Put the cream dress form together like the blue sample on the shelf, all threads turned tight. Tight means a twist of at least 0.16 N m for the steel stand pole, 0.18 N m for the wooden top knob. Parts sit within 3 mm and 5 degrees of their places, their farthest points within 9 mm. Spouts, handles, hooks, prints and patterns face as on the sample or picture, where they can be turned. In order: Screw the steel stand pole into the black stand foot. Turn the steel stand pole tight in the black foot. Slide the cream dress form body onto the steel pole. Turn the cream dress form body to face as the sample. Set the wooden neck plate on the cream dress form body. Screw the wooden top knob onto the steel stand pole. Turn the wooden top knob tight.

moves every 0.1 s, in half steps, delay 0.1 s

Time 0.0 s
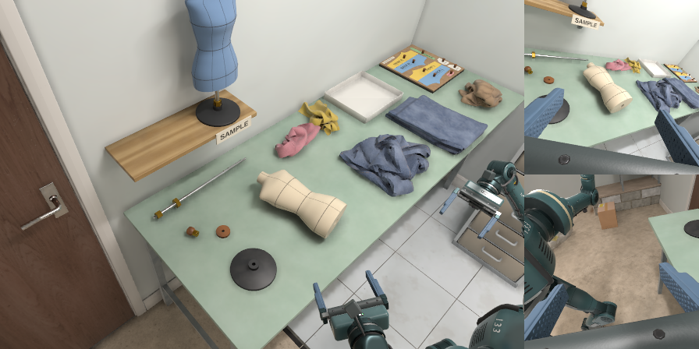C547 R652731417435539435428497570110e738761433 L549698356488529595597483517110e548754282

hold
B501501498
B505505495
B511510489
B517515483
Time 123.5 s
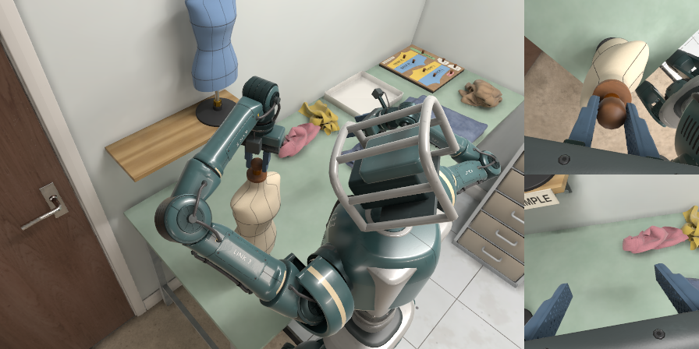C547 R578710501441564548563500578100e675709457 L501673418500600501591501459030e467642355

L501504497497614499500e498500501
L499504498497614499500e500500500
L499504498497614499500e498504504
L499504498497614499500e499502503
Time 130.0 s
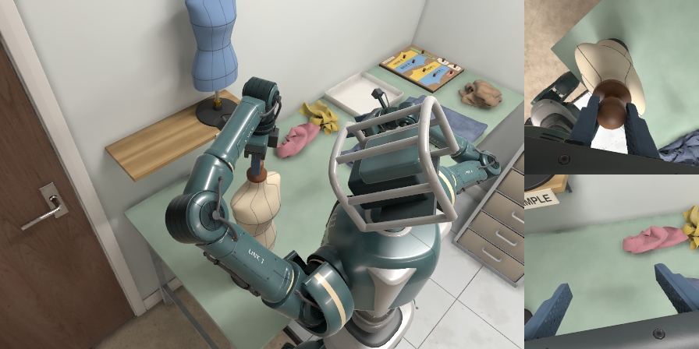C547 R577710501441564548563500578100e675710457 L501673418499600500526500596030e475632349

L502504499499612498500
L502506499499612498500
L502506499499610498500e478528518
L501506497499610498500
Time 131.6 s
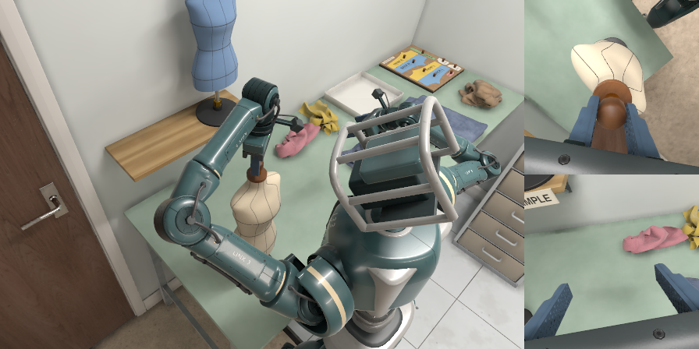C547 R578710501441564548563500578100e675710457 L501674418500600501461501408030e466643355

L499508498496570500500e497504506
L499508498497558502500e497506506
L499508498498548501500e503496501
L499508498498536501500e503494498
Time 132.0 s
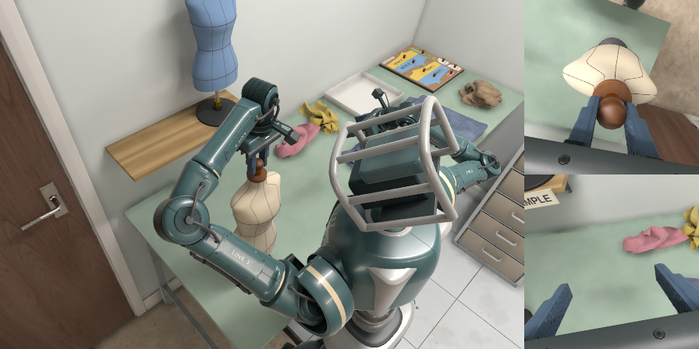C547 R577710501441564548563500578100e675709457 L501674418500600501428501431030e466643355

L500508500497526502500e501500502
L500508500498514501500
hold
hold
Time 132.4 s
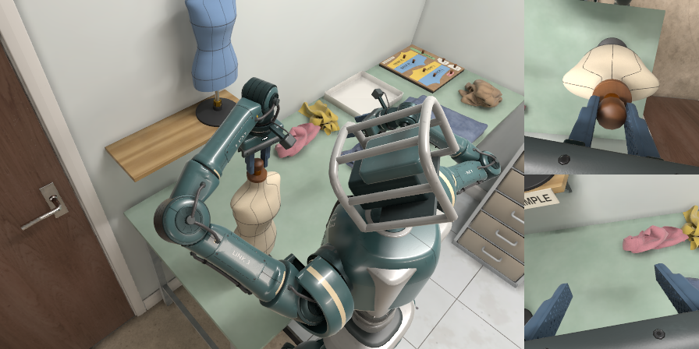C547 R577710501441564548563500578100e675710457 L501674418501600501418501443030e466643355

hold
L499508498498526501500
L499508498498550501500e500498500
L500510500498550501500e503494498
L500510500498538501500e501500502
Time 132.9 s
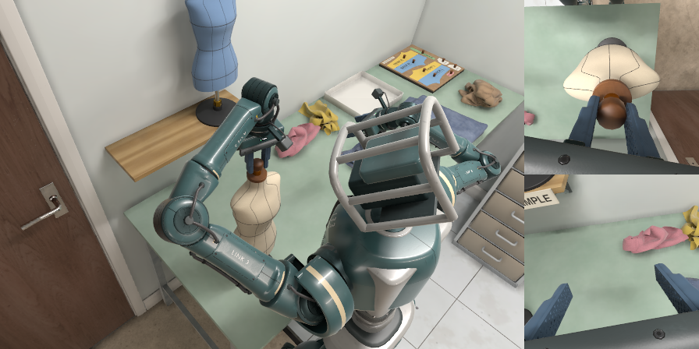C547 R577710501441564548563500578100e675709457 L501674418501600501409501458030e466643355

L500508500498522501500
hold
hold
L499510498498516501500
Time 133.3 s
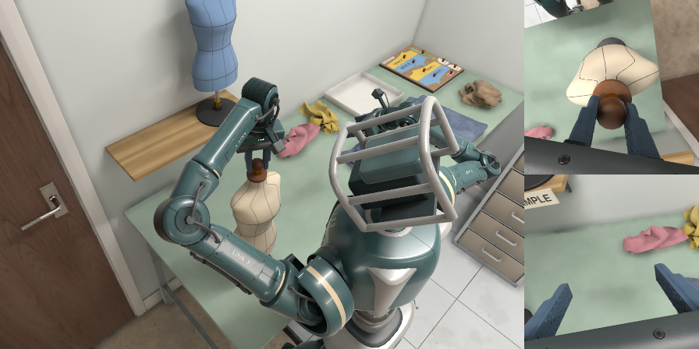C547 R577710501441564548563500578100e675710457 L501674418501600501403501475030e466643355

L499510498498530501500
L500510500498532501500
L500510500498524501500
L500510500498514501500
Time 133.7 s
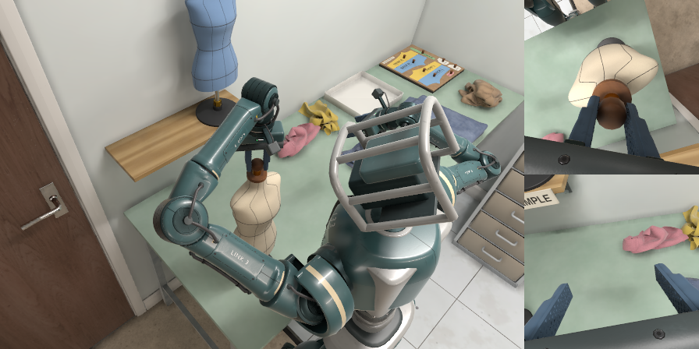C547 R578710501441564548563500578100e675709457 L501674418501600501401501490030e465645356

hold
hold
L500500500500500500500
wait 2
L500500500
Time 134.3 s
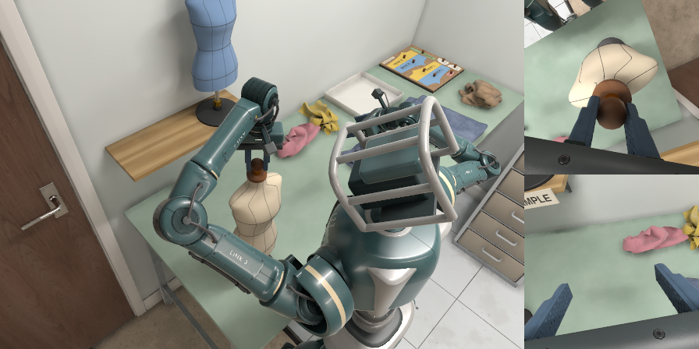C547 R577710501441564548563500578100e675710457 L501674418501600501400501495030e465645357

L500500500500500500515
hold
hold
hold
hold
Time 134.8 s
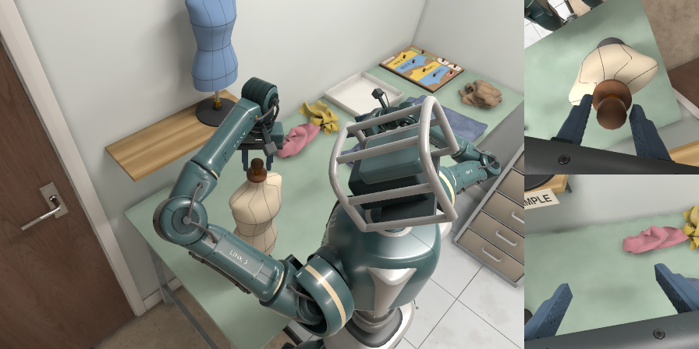C547 R577710501441564548563500578100e675709457 L501674418501600501400501495045e465645357

hold
L500494500498500501500
L501484497
L504468491
L508454482503500501535
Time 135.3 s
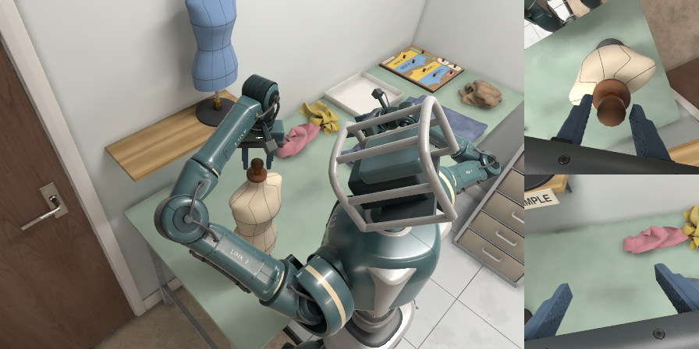C547 R577710501441564548563500578100e675709457 L501671417500600500400500495045e466644357

L511450463506500503500e518466459
L515452447509500504500e517464437
L523462429512500505500e509478428
L527474419514500504500e499494427
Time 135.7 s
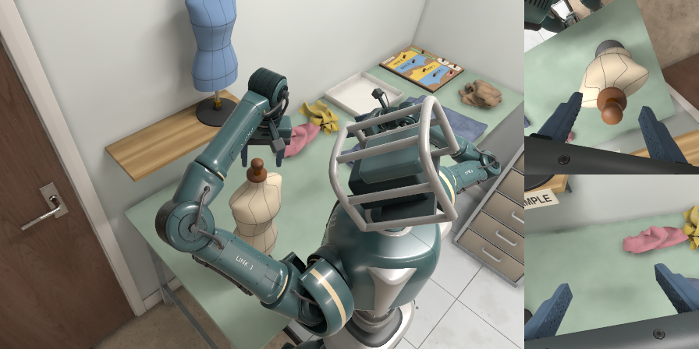C547 R578710501441564548563500578100e675709457 L504661409498600505400498496073e469639350

L524480421514500504500e497502432
L521484432512500505500e501502442
L516490451508500502500
L511492471
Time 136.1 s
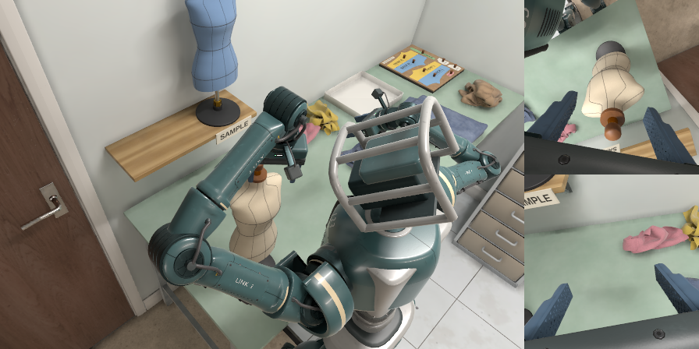C547 R578710501441564548563500578100e675710457 L509657392495599516400496495080e469638334

L504496486500500500500
hold
hold
hold
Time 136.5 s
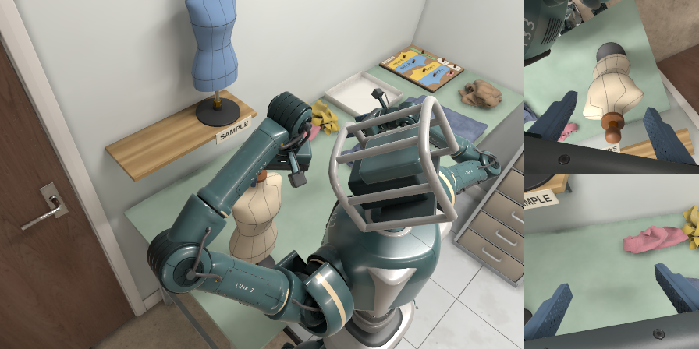C547 R577710501441564548563500578100e675710457 L510657390495599516400496495080e469638332

hold
hold
hold
hold
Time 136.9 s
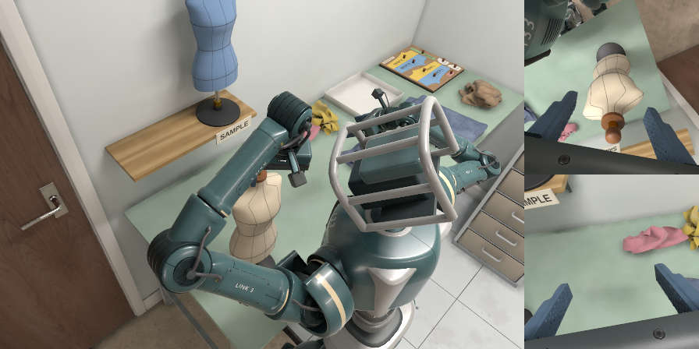C547 R577710501441564548563500578100e675710457 L510657391495599516400496495080e469638332

hold
hold
hold
hold
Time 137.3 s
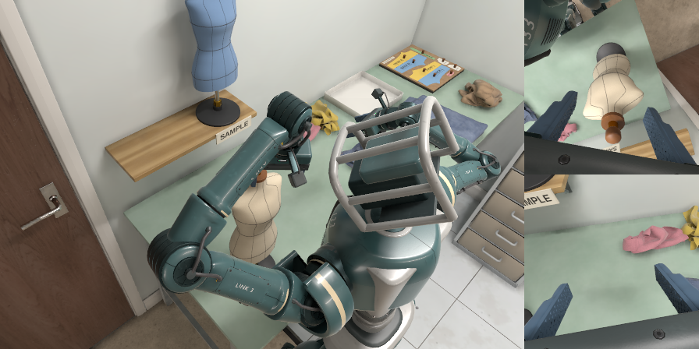C547 R577710501441564548563500578100e675710457 L510657391495599516400496495080e469638332

done
